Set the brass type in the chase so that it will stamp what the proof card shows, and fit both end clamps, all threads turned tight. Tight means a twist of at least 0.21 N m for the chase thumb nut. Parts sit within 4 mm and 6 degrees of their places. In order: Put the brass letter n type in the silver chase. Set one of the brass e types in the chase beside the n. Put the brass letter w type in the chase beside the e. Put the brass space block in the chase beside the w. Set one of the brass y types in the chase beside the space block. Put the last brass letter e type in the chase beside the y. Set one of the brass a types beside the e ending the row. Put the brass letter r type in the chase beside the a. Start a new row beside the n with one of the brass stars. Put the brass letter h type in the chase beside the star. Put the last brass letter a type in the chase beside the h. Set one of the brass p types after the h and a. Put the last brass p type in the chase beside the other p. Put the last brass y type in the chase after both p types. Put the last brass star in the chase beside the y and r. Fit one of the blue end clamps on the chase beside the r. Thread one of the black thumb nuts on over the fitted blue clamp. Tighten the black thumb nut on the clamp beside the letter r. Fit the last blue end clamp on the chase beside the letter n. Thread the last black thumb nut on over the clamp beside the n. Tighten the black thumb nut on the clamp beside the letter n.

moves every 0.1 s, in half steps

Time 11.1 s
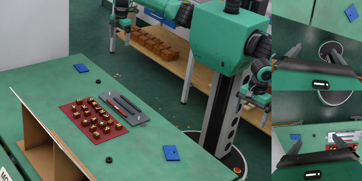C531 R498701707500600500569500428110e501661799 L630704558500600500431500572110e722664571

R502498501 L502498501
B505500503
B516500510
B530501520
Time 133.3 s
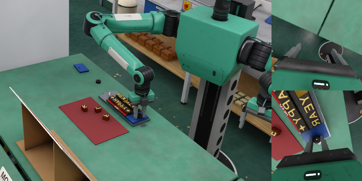C531 R528753616500600500595500530027e468671682 L632704535500600500422500562110e720664561

R496500503500612500500e499508502
R495498502500618500500
R495498502500618500500
R495498502501618498500e498510504
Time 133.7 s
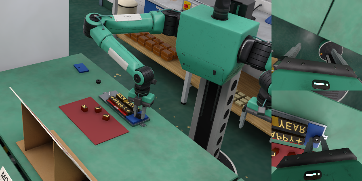C531 R528753616500600500585500448026e468673683 L632704535500600500422500562110e720664561

R495498502501618498500
R495498502502618501500
R494498504502616501500
R496498505502618501500e498506504
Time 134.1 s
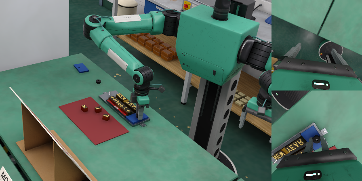C531 R528753617501600500515500401026e468676684 L632704535500600500422500562110e720664561

R496498505502618501500
R496498505502618501500
R496498505502618501500
R496498505502618501500e499508502
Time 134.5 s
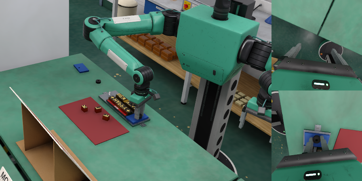C531 R528753617501600500443500418026e467678685 L632704535500600500422500562110e720664561

R496500505502618501500
R496500503502618501500
R496500503503618499500
R496500503503618499500e502514501
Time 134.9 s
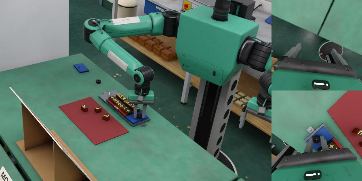C531 R528753617500600500400500491026e467681686 L632704535500600500422500562110e720664561

R496500503502618501500
R496500503502618501500
R496500503502618501500e498512504
R496500503502618501500
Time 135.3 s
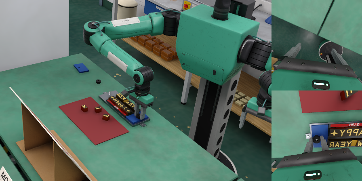C531 R529753617501600500437501578026e467684686 L632704535500600500422500562110e720664561

R495500502502618501500
R495500502502618501500
R495500502502618501500e503512499
R495500502502610501500
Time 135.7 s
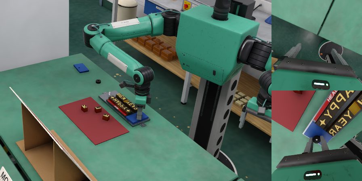C531 R529753617501600499519500598026e468687687 L632704535500600500422500562110e720664561

R496500503502570501500
hold
hold
R496500503500502500500
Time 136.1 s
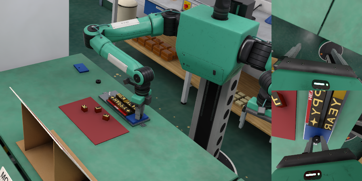C531 R529753617500600500548500588026e468689687 L632704535500600500422500562110e720664561

hold
R496498503502492501510
R496498503499450502500
R496496503499406502500
